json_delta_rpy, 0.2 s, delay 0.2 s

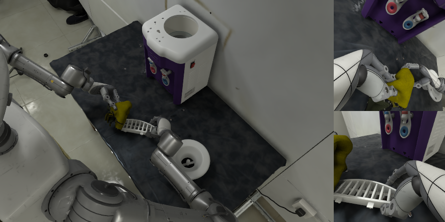R 481 -26 29, -21 53 -82, 93 36 0, 40, tips 14 21 134, 25 79 136, 7 76 135, -12 72 131. L 441 128 120, -23 -93 -29, -82 2 57, 4, tips 15 -33 136, 25 -52 135, 2 -54 137, -11 -45 129. Base. Camera 100 -424 1088, 41 32 -85, 64 -77 1

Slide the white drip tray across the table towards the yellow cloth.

{"right": {"grip": 0.24}, "left": {"position": {"x": 9.3, "y": -3.1, "z": -7.6}, "rotation": {"roll": -1.9, "pitch": 0.2, "yaw": 0.6}, "grip": 0.00}}
